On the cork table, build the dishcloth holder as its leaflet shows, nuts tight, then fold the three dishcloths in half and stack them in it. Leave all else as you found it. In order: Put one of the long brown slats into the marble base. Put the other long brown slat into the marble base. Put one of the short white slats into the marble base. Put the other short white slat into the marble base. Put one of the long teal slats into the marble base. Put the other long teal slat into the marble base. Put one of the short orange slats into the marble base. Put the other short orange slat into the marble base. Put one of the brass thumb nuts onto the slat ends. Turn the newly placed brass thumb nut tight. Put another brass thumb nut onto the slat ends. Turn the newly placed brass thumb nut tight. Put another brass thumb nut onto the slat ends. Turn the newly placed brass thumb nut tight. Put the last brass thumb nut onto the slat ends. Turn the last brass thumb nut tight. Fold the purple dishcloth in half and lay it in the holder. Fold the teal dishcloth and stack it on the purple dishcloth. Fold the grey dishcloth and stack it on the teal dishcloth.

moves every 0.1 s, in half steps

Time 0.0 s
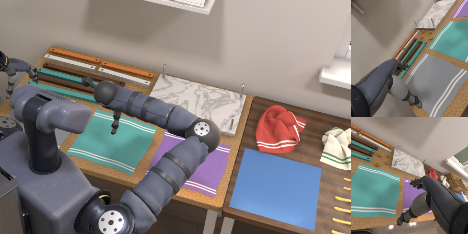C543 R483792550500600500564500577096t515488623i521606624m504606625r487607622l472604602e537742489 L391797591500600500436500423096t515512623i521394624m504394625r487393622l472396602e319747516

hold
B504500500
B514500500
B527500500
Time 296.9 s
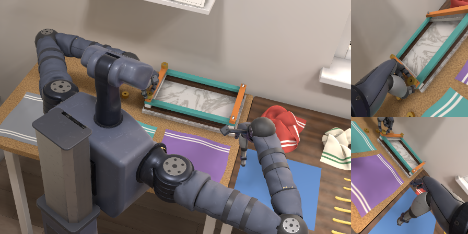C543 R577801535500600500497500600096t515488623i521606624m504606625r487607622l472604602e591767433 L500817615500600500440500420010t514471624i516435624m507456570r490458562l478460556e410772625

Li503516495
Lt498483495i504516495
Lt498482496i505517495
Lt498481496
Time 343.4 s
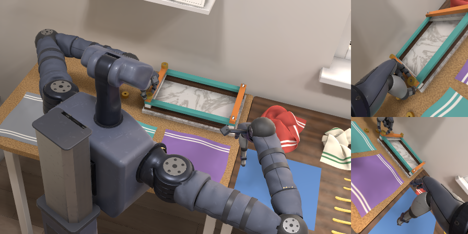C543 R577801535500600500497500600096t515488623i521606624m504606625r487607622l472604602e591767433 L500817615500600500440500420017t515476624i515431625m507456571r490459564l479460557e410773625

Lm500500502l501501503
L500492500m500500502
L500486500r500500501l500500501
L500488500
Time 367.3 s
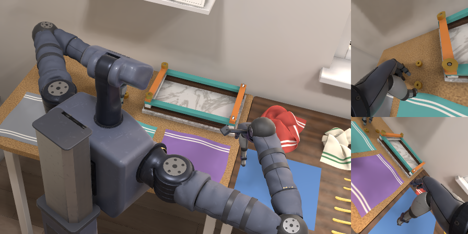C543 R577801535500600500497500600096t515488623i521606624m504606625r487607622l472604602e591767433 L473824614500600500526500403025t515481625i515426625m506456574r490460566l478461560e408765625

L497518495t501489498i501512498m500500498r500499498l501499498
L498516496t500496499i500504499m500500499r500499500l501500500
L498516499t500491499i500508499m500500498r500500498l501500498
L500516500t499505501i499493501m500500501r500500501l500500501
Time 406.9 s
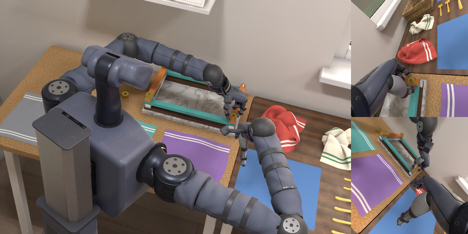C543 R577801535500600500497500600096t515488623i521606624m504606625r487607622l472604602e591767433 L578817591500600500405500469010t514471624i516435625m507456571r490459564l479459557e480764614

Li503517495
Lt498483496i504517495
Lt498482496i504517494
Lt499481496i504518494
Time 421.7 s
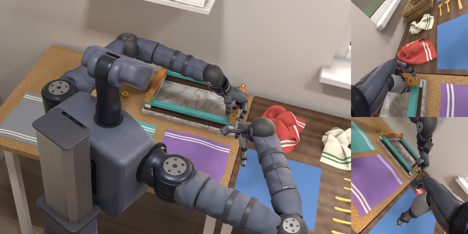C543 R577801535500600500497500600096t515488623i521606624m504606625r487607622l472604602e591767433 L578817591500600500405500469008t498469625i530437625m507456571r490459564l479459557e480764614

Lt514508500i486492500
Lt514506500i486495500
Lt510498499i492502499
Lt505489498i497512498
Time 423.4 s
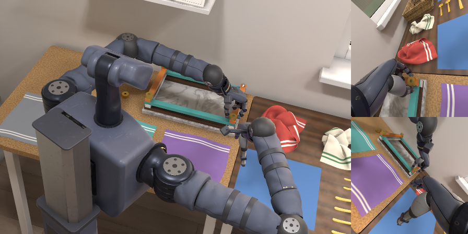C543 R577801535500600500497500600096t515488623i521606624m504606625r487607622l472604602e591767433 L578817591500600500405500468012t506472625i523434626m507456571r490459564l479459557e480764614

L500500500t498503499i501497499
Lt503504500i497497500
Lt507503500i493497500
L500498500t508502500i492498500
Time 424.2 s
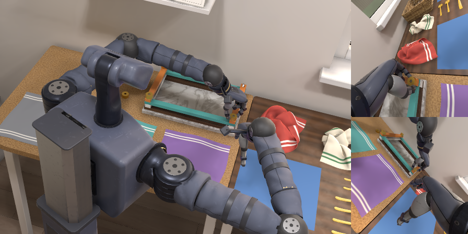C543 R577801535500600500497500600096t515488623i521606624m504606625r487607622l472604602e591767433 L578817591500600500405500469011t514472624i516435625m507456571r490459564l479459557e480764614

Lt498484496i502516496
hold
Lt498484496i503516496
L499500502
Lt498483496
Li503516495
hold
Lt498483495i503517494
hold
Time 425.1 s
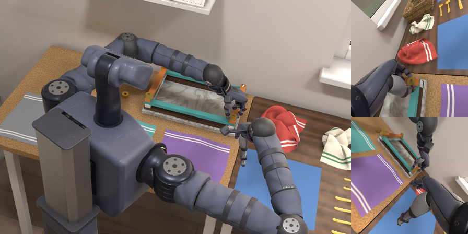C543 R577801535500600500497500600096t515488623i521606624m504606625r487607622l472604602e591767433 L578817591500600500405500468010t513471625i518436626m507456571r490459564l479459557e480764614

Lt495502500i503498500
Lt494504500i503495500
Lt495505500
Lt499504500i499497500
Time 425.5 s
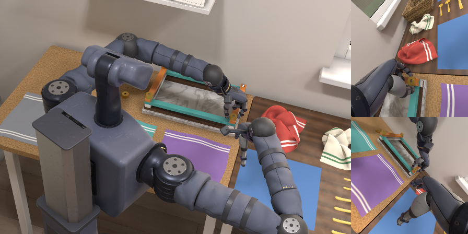C543 R577801535500600500497500600096t515488623i521606624m504606625r487607622l472604602e591767433 L578817591500600500405500469015t508474625i521432626m507456571r490459564l479459557e480764614

L500498500t503503500i496498500
Lt506501500i495499500
Lt506499499i496500499
Lt504494499i498506499
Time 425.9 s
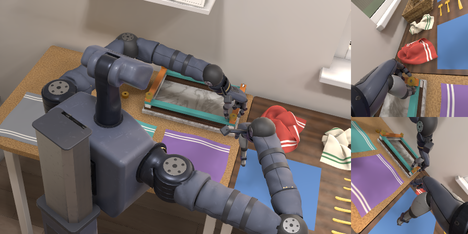C543 R577801535500600500497500600096t515488623i521606624m504606625r487607622l472604602e591767433 L578817591500600500405500469018t513476625i516430625m507456571r490459564l479459557e480764614

Lt502486497i500513497
Lt502482496i502518496
Lt497484496i502516496
hold
Lt498484496
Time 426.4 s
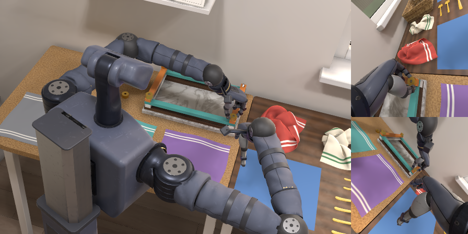C543 R577801535500600500497500600096t515488623i521606624m504606625r487607622l472604602e591767433 L578817591500600500405500469010t513471624i515436625m507456571r490459564l479459557e480764614

Lt498484496i503516496
Li503516495
hold
Li503516495
Lt498483496
Lt498483495
Lt497501500i502499500
Lt496504500i502496500
Lt496505500i502495500
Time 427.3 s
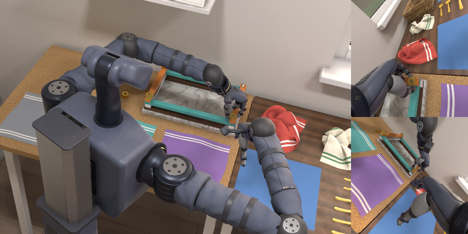C543 R577801535500600500497500600096t515488623i521606624m504606625r487607622l472604602e591767433 L578817591500600500405500468013t512473625i519434626m507456571r490459564l479459557e480764614

Lt499504500i500496500
L498498499t502502500i498497500
Lt503501500i496499500
L500498500t503501500
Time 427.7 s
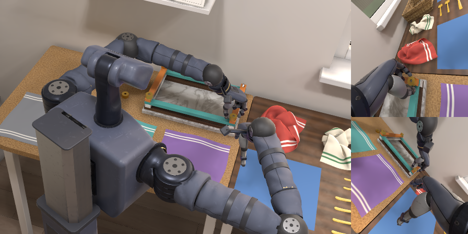C543 R577801535500600500497500600096t515488623i521606624m504606625r487607622l472604602e591767433 L578817591500600500405500469018t512476625i517430626m507456571r490459564l479459557e480764614

Lt503497499i498504499
Lt502489498i500511498
Lt502482496i501517496
Lt498483496i502517496
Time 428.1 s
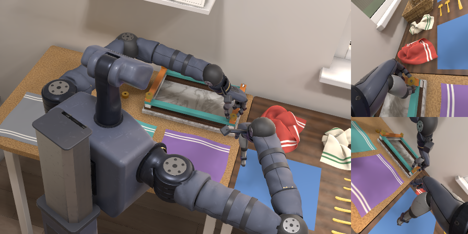C543 R577801535500600500497500600096t515488623i521606624m504606625r487607622l472604602e591767433 L578817591500600500405500469011t514471624i515435625m507456571r490459564l479459557e480764614

hold
Li503516496
Lt499485496
Li503516495
Lt499484496
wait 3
Lt499501500i501499500
Lt498503500i501497500
Lt498505500i502495500
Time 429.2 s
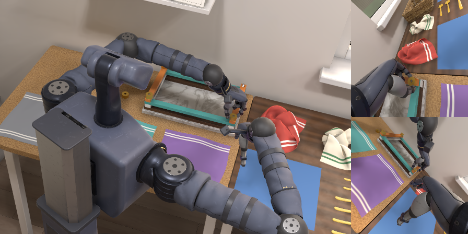C543 R577801535500600500497500600096t515488623i521606624m504606625r487607622l472604602e591767433 L578816591500600500405500469013t512473625i517433626m507456571r490459564l479459557e480764614

L500500500i501496500
L500498500t501503500i500497500
Lt502502500i498499500
Lt503501500
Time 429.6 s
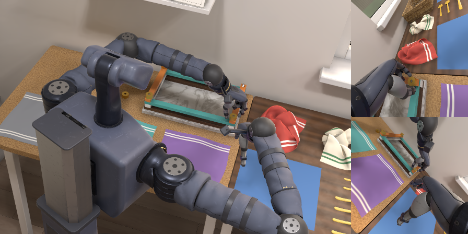C543 R577801535500600500497500600096t515488623i521606624m504606625r487607622l472604602e591767433 L578816591500600500405500469019t513477625i516430626m507456571r490459564l479459557e480764614

Lt502499500i498502500
Lt501492499i499508499
Lt502484497i501515497
Lt502481496i502518496
Lt498484496i503516496
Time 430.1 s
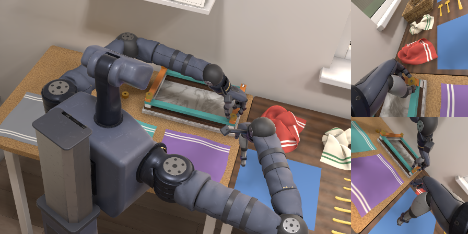C543 R577801535500600500497500600096t515488623i521606624m504606625r487607622l472604602e591767433 L578816591500600500405500469010t514471624i516436626m507456571r490459564l479459557e480764614

hold
Li502516495
hold
hold
Li503516495
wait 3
Lt502487497i501512496
Lt500497499i500503499
Lt499505500i500495500
Li501495500
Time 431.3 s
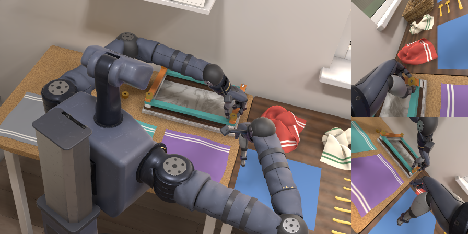C543 R577801535500600500497500600096t515488623i521606624m504606625r487607622l472604602e591767433 L578816591500600500405500469014t513473625i516433625m507456571r490459564l479459557e480764614

Li500496500
Lt500502500
Lt501501500i498499500
Lt500499500i501500500
Lt501500500i499500500m500500501
Lt502501500m499500502r500501501l500501501
Lm499500503l500501502
L500498500
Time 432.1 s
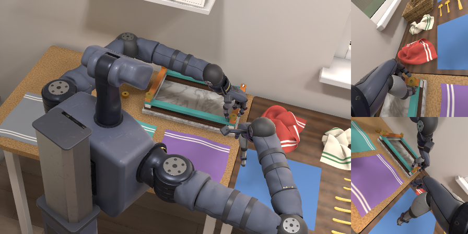C543 R577801535500600500497500600096t515488623i521606624m504606625r487607622l472604602e591767433 L578816591500600500405500469018t515477625i515430626m506456572r490459565l479460558e480764614

L500492500m500500502r500500501
L500488500r500500501
L498492499
hold
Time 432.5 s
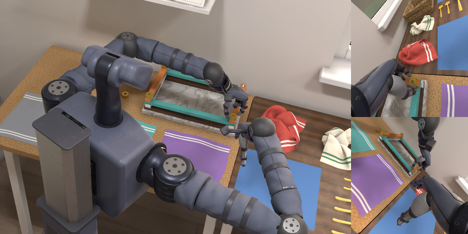C543 R577801535500600500497500600096t515488623i521606624m504606625r487607622l472604602e591767433 L578815591500600500405500469019t515477625i515430626m506456574r490460566l479460559e480763614

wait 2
Lt500502501i500497501m500500502
Lt500510502i501487502m499498515
Lt500522501i504480502m498481539
Lt500527499i505474499m499458547
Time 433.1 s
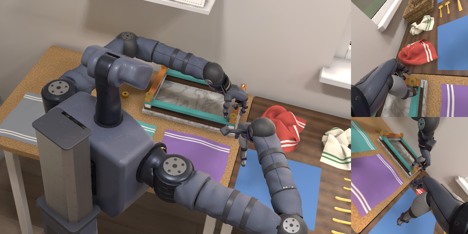C543 R577801535500600500497500600096t515488623i521606624m504606625r487607622l472604602e591767433 L578815591500600500405500469035t515486626i516418628m505455591r490460566l479460559e479763614

Lt501522498i505483499m500447535
Lt501514498i505487498m502460514
Lt500509498i504491498
Lm501487499
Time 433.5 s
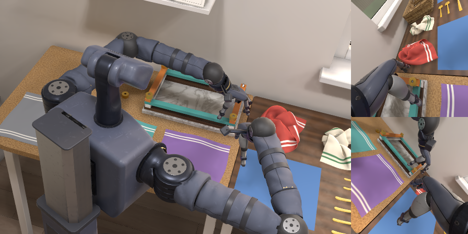C543 R577801535500600500497500600096t515488623i521606624m504606625r487607622l472604602e591767433 L578815591500600500405500469094t516509624i523398625m506402626r490460566l479460559e479763614

hold
Lt500496501i500504501m500503499
Lt500488501i500514501m500511500
Lt500484501i500515501m500512500
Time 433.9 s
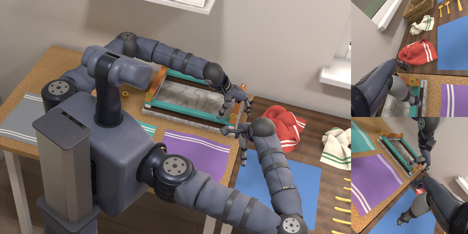C543 R577801535500600500497500600096t515488623i521606624m504606625r487607622l472604602e591767433 L578815591500600500405500469092t515508624i524400626m506401625r490460566l479460559e479763614

Lt500487500i500511500m500512500
Lt500489500i500510500m500512500
Lt500487500i500511500m500512500
Lt500486500i500511500m500512500
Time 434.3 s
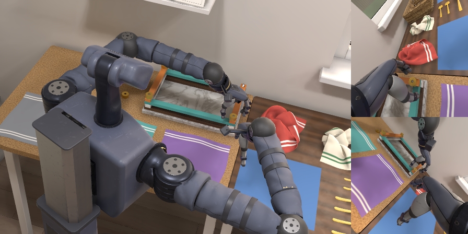C543 R577801535500600500497500600096t515488623i521606624m504606625r487607622l472604602e591767433 L578815591500600500405500469060t515491624i524416626m506416625r490460566l479460559e479763614

Lt500488500i500511500m500511500
Lt500493499i500504499m500505499r500500499
Lt500501500i500502500m500502500r500501500
Lt500497499i500504499m500503499r500501500
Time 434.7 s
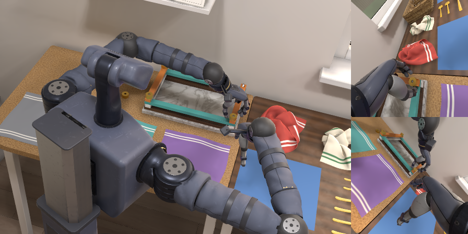C543 R577801535500600500497500600096t515488623i521606624m504606625r487607622l472604602e591767433 L578815591500600500405500469041t515481624i524424625m506425625r490460566l479460559e479763614

Lt501482496i499511498m500510497r500500498l500500498
Lt500497500i500502500m500502500r500499500l500501500
Lt501487498i499506499m500506499r500499498l500500499
Lt499510502i501495501m500495502r500500501l500500501
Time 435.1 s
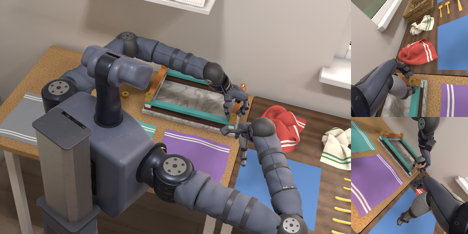C543 R577801535500600500497500600096t515488623i521606624m504606625r487607622l472604602e591767433 L578815591500600500405500469023t516470623i523432624m506432624r490460565l478461559e479763614

Lr500500501
hold
hold
hold
L500498500500502500500
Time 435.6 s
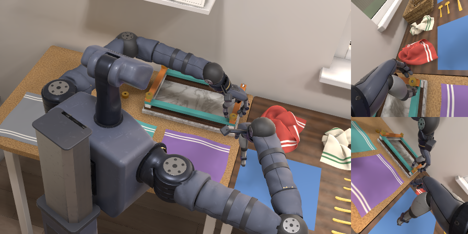C543 R577801535500600500497500600096t515488623i521606624m504606625r487607622l472604602e591767433 L578815591500600500405500469037t515479624i524427625m506427625r490460566l478461559e479763614

L500498500500506500500
L502500501500510500500
L502500501500512500500
L500500500500514500500
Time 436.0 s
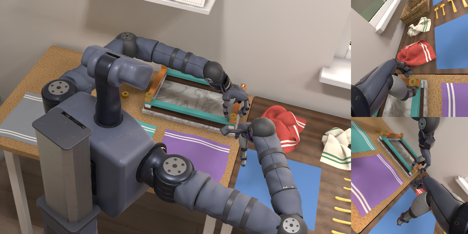C543 R577801535500600500497500600096t515488623i521606624m504606625r487607622l472604602e591767433 L578815591500600500403500475037t515479624i524427625m506427625r490460566l478461559e479763614

L500500500500514500500e495500503
L500500500500510500500
L500500500500508500500
L500502500
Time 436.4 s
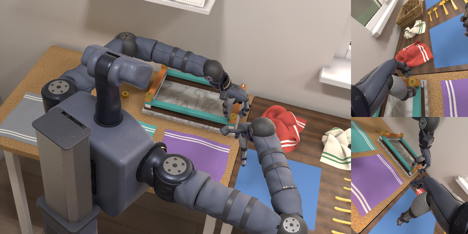C543 R577801535500600500497500600096t515488623i521606624m504606625r487607622l472604602e591766433 L579815591500600500401500484037t515480624i524427625m506427625r490460566l478461559e478764615

L500506500
L500508500
L500508500
L499506502
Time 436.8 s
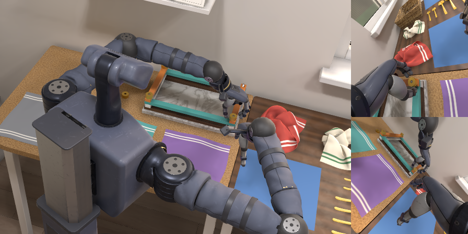C543 R577801535500600500497500600096t515488623i521606624m504606625r487607622l472604602e591766433 L579816591500600500401500484037t515480624i524427625m506427625r490460566l478461559e478765615

L499506502
hold
hold
hold
Lt500495500i500504500m500505500
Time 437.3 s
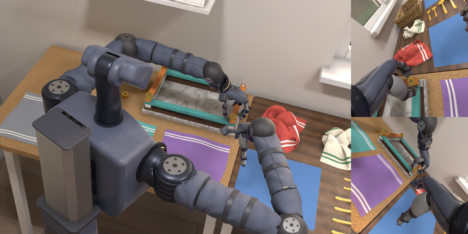C543 R577801535500600500497500600096t515488623i521606624m504606625r487607622l472604602e591766433 L579817591500600500401500484037t515479624i524427625m506427625r490460566l478461559e478765615

hold
Lt500495500i500504500m500505500
Lt500496500i500504500m500505500
Lt500496500i500504500m500505500
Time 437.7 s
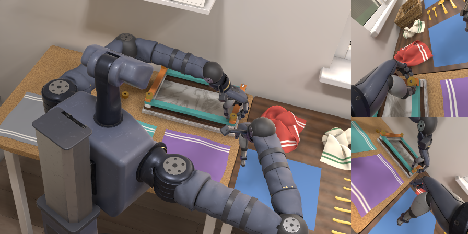C543 R577801535500600500497500600096t515488623i521606624m504606625r487607622l472604602e591766433 L579817591500600500401500484026t515474624i524433625m506434625r490460566l478461559e478765615

Li500504500m500505500
Lt500502500i500504500m500505500
Lt500502500i500504500m500500499
Li500504500
Lt501488498i499504499m500506498r500500499
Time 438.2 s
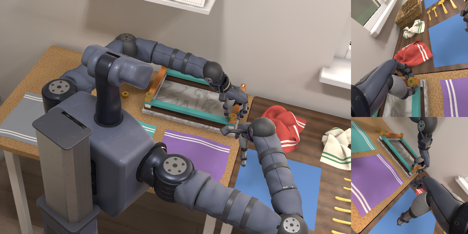C543 R577801535500600500497500600096t515488623i521606624m504606625r487607622l472604602e591766433 L579817591500600500401500484024t515475624i524437625m506436625r490460566l478461559e478765615

L498500499t502477494i498508497m500511497r500500497l501500497
Lt501482495i498506497m500509497
Lt501482494i498508497m499509496r500500497
Lt502479493i498510497m499511495r500500497l501499498
Lt502477493l501499498
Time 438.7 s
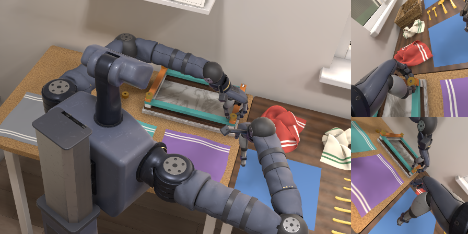C543 R577801535500600500497500600096t515488623i521606624m504606625r487607622l472604602e591766433 L579817591500600500401500484019t515472624i523437625m506438625r490460562l479460556e478765615

Lr500500497l500500498
Lr500500497l500500498
L500500500500502500500m500511495l500500498
L500500500500506500500r500499497l500499498
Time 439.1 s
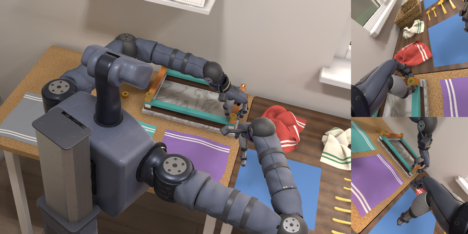C543 R577801535500600500497500600096t515488623i521606624m504606625r487607622l472604602e591766433 L578817591500600500401500485019t515472624i523437625m506438625r490460559l479460553e478765615

L500500500500508500500
L500500500500508500500
L500500500498510499500t501478492r500499499l500499499
L500500500498510499500
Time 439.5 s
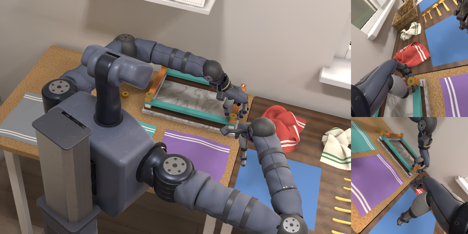C543 R577801535500600500497500600096t515488623i521606624m504606625r487607622l472604602e591766433 L578817591500600500400500492019t516472624i523437625m506438625r490459557l478459552e478766615

L500500500500510500500t500475491i499512496m499513495r499499499l500499499
L501500498500510500500t500472489i499514495m499514494r499499499
L501500498500508500500t500469487i498515494m499516493
L500500500500508500500m500515493
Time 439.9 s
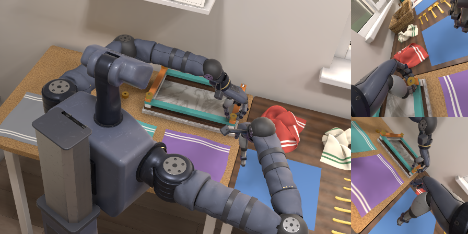C543 R577801535500600500497500600096t515488623i521606624m504606625r487607622l472604602e591766433 L578817591500600500400500498017t517471624i524438625m504439624r490458556l478458551e477767615

L501498498500510500500t499469487i497514495r500499500
L500498500500510500500
L500500500500510500500
L501500498500510500500
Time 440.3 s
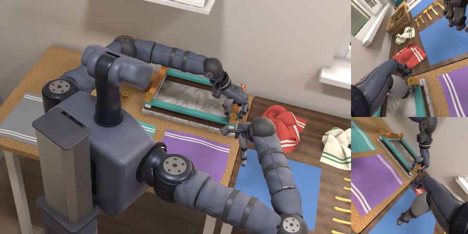C543 R577801535500600500497500600096t515488623i521606624m504606625r487607622l472604602e591766433 L578817591500600500400500506018t518471624i523437625m504439625r490457556l478458551e477768616

L501500498500510500500
L501500498500510500500t496470488
L500500500500510500500
L500500500500510500500
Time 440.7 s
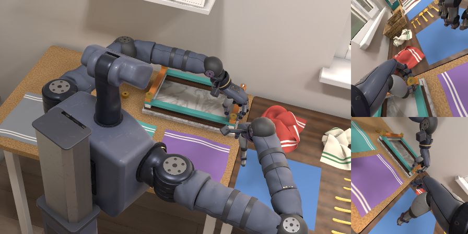C543 R577801535500600500497500600096t515488623i521606624m504606625r487607622l472604602e591766433 L578817591500600500401500512018t518471624i523437625m504439624r490457556l478458551e477769615

L500500500500510500500t495470487
L500500500500510500500
L500500500500510500500t494470487
L500500500500510500500e503496500
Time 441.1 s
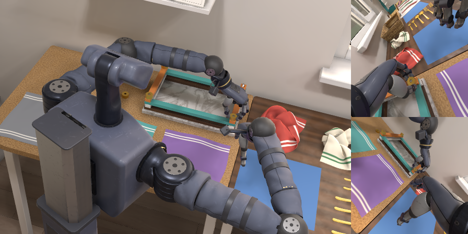C543 R577801535500600500497500600096t515488623i521606624m504606625r487607622l472604602e591766433 L578817591500600500402500519018t518471624i523437625m504439624r490457556l478458551e477770615

L500500500500512500500
L500498500500512500500t493470487
L500500500500510500500
L500500500500510500500t492470487
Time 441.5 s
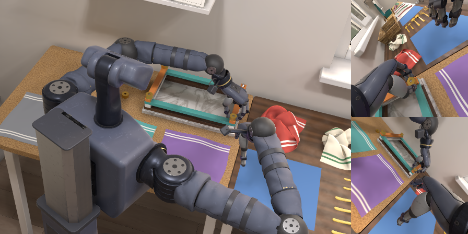C543 R577801535500600500497500600096t515488623i521606624m504606625r487607622l472604602e591767433 L578817591500600500403500526018t518471624i523437625m504439625r490457556l478458551e478770615

L500500500500510500500
L500500500500510500500
L500500500500510500500t491470487i499514495m501515492
L500500500500510500500
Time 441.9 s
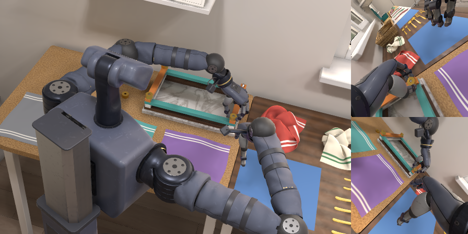C543 R577801535500600500497500600096t515488623i521606624m504606625r487607622l472604602e591767433 L578817591500600500405500532018t518471624i524437625m505439625r490457556l478458551e478771615

L500500500500510500500
L500498500500508500500
L500498500500506500500t490470487i497513495
hold
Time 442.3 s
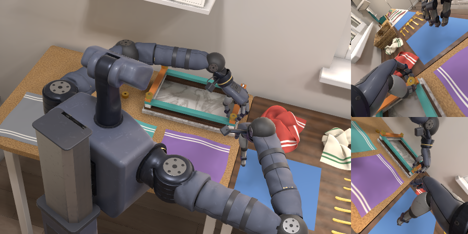C543 R577801535500600500497500600096t515488623i521606624m504606625r487607622l472604602e591767433 L578817591500600500407500536018t517471624i524438625m506438625r490457556l478458551e478772615

L500500500500504500500
L500500500500506500500
hold
L500498500500504500500
